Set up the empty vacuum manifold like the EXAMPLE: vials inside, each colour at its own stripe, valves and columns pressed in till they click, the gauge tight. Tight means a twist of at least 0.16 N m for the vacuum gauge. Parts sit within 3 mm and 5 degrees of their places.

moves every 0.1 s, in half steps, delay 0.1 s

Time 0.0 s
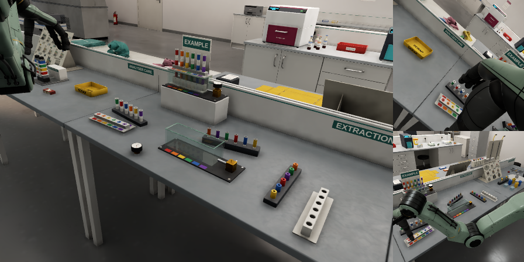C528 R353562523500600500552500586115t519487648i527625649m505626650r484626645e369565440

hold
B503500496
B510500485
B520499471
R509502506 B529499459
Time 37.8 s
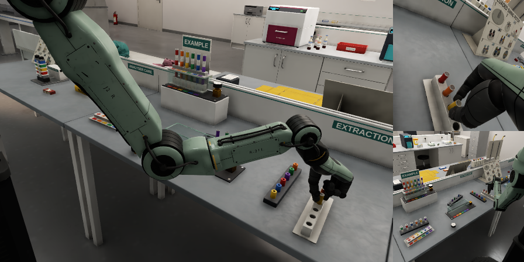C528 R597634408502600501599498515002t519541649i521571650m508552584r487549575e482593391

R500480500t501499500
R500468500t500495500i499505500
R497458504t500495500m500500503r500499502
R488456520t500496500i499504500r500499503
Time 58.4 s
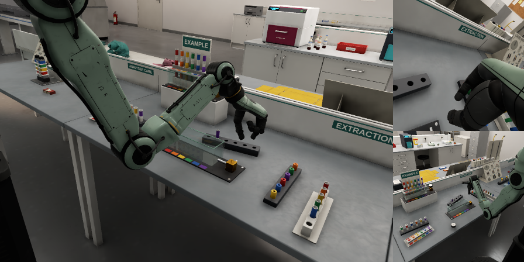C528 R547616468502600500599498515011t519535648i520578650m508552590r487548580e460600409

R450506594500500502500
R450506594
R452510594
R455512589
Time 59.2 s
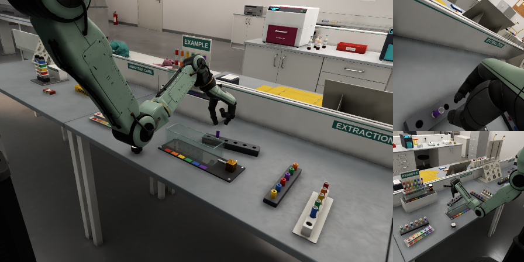C528 R528622505501600499599499515011t519535648i520578650m508552590r487548580e456595427

R497524505
R500514498
R500506498
hold
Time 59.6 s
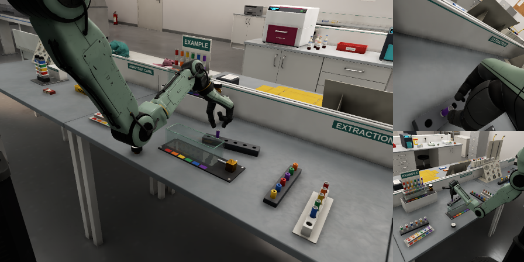C528 R527626507501600500599499515011t519535648i520578650m508552590r487548580e455595428

hold
R498504500500500502500
R498514498
R500528498
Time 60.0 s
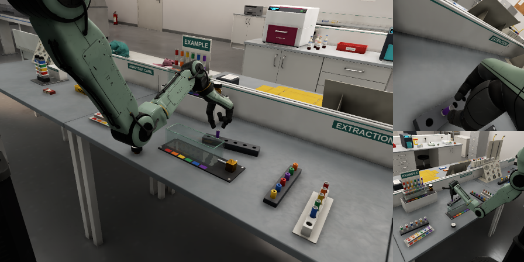C528 R527627507500600500599500515011t519535648i520578650m508552590r487548580e455595428

R500538500t500501500i500497500
R500530500t500504500i501494500
R500516500i501494500
Rt500504500i501494500
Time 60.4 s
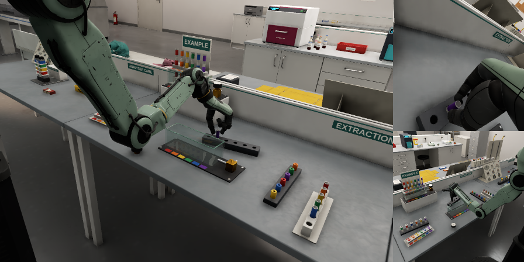C528 R527634507500600499599500515006t520537649i521573651m508552590r487548580e455596426

R498502500t500504500i501495500
Rt500504500i500496500
Rt500501500i500497499
Rt500501499i500495498m500500498r500500498
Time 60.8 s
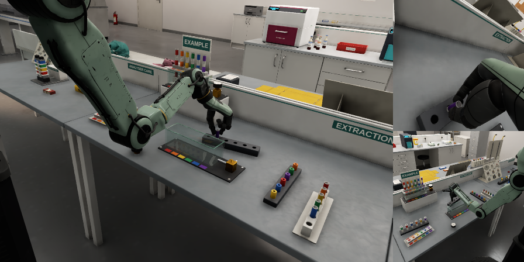C528 R527634507500600500599500515002t520540649i521570651m508552590r487548580e454596426

R500500498m500500496r500500497
R500496498t500503499i500497499r500500497
R500490500m500500497r500501497
R500482500
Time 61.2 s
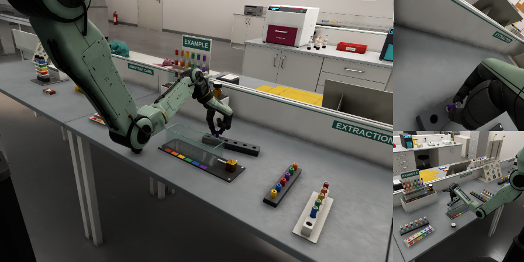C528 R527634507500600500599500515002t519539649i522568650m508552586r487548576e454596426

R500474500
R500466500
R502460498
R508460483
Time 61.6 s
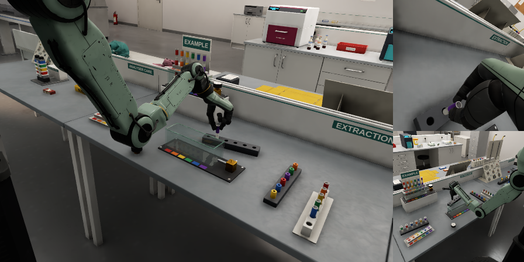C528 R527628507500600500599500515002t519539648i522568650m508553585r487549575e455596427

R518464465
R529468441500500502500
R535472421
R539480410
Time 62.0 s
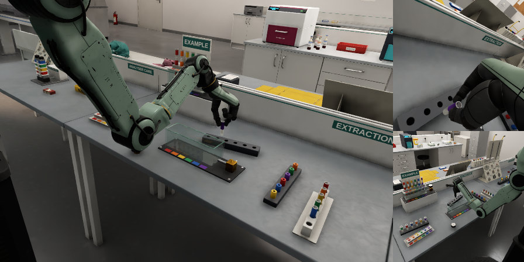C528 R531620497500600500599500515002t519539648i522568650m508553585r487549575e457596425

R542484409
R542486409
R544488409
R544492409t502503499m500500499
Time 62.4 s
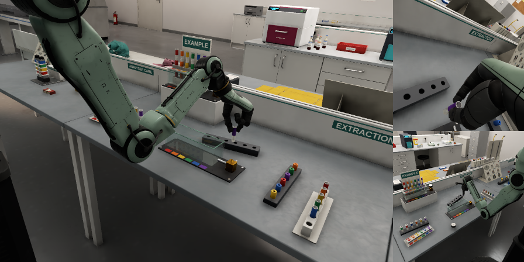C528 R540616476499600500599501515002t519539648i522568650m508553585r487549575e458599415

R542492409
R542492409
R542494409
R542496409
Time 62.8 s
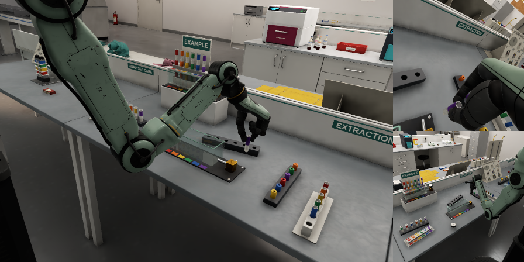C528 R550614456499600500599501515002t520540648i522568650m508553584r487549575e460601407

R542496409
R542496409
R542500409
R544500407
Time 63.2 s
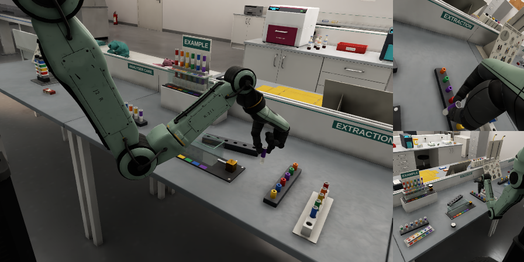C528 R559614435499600500599501515002t520540648i522568650m508553584r487549575e462601400

R544500407
R542502409
R542504409500500498500
R542506409
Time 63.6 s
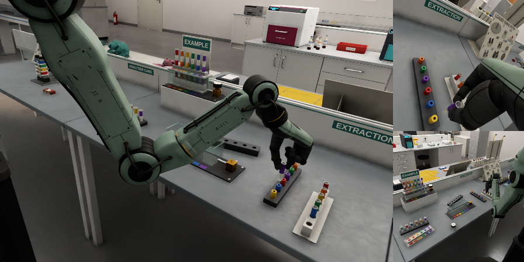C528 R569614415499600500599501515002t520540648i522568650m508553584r487549575e467601393

R541508411
R540512414
R537516420498500500500
R528522436
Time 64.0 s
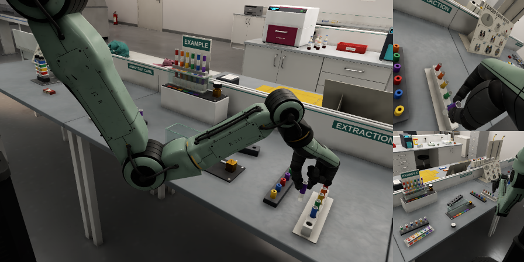C528 R578617395499600500599501515002t520540648i522568650m508553584r487549575e472599387

R520526455
R509528477
R501524494
R498516500
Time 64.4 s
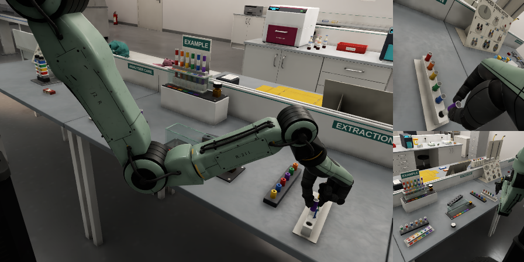C528 R581622387499600500599501516002t520540648i522568650m508553584r487549575e474598383

hold
hold
hold
R502504500500500498500
R504510499t499503499
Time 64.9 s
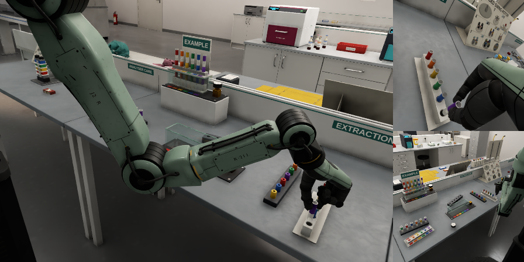C528 R581624387499600500599501515002t520540648i522568650m508553584r487549575e473598383

R502514498
R502514500
R500518500
R500522500
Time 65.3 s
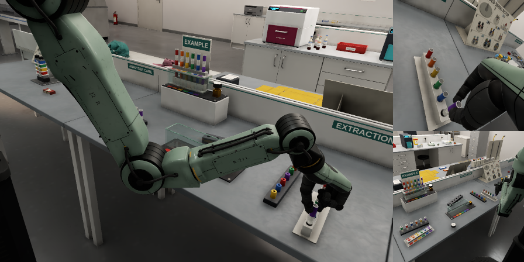C528 R582626387500600500599500515002t519540648i522568650m508553584r487549575e472598383

R500522500500500498500t501503500
R498522500
R498520500
R500514500
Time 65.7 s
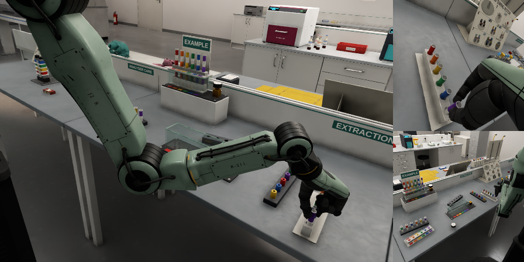C528 R582631386501600500599499515002t519540648i522568650m508553584r487549575e470599383

hold
R500502500
hold
hold
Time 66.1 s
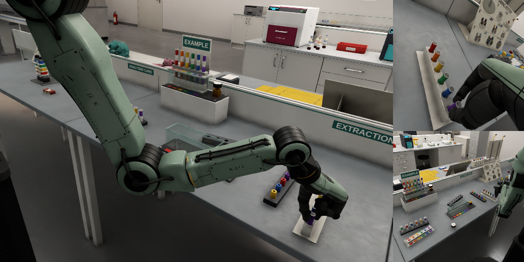C528 R582633386501600500599499515002t519540649i522569650m508553584r487549575e470599383

R500500500t501502500i500498500
R500502500t500501500i500499500
Rt500499500i500500499
R500498500
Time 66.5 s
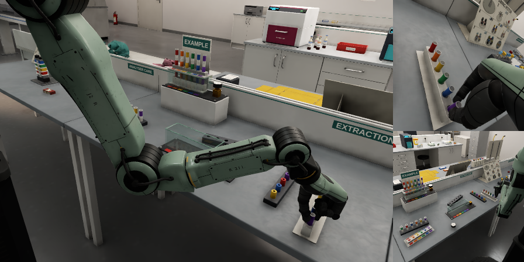C528 R582634386501600500599499515002t519539649i521569651m508553584r487549575e470600383

R500490500t500499500i500501500
R500480500t500499500i500502501
R500468500t500497500i499504500
R500462500t500495500i499507500m500500502r500500501
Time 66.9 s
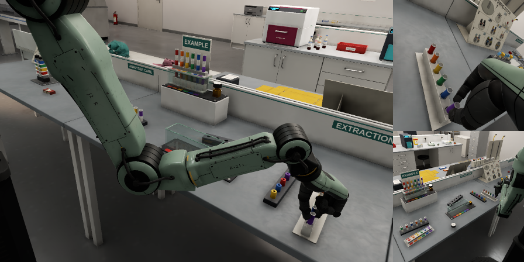C528 R582630386501600500599499515005t519538649i521571651m508553584r487549575e470599383

R500474500m500500503r500499503
Rt501499500r500499504
Ri500502500m500500503
Rr500500502
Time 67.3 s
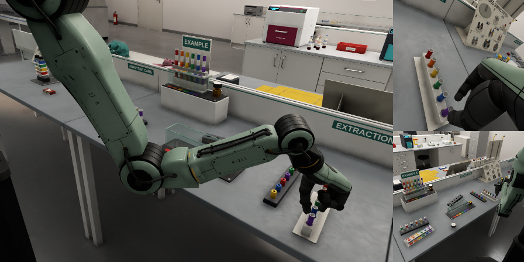C528 R582626386501600500599499515012t519534649i521577650m508553587r487548578e472599383

Rm499500502
R500498502
R500490502m500500501e502490500
R500478500e502476500
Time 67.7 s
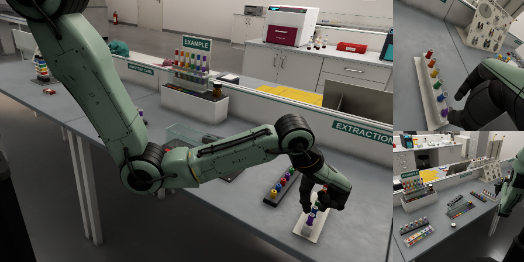C528 R582626387501600500599499515012t519535649i521578650m508553589r487548580e472599383

R500466500e502464500
R498456500e502458498
R500446500e504456499
R500450500e504458499
